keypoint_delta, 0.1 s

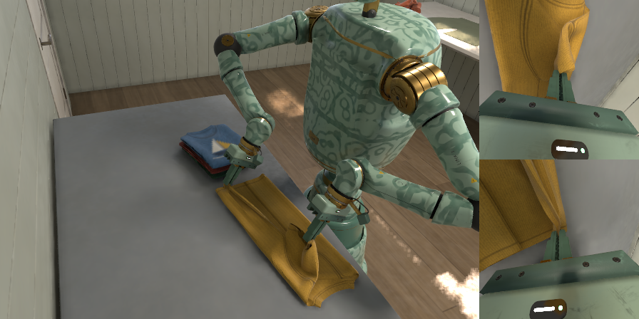R 2 797 934, -45 85 -27, -74 -52 -42, 3. L 223 759 673, -44 86 -26, -75 -51 -42, 3. Base. Camera 1641, 3 60 80, 100 -5 0

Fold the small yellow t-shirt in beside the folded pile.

R506507504495498497489492493 L512518507495494497488491493 B500500500
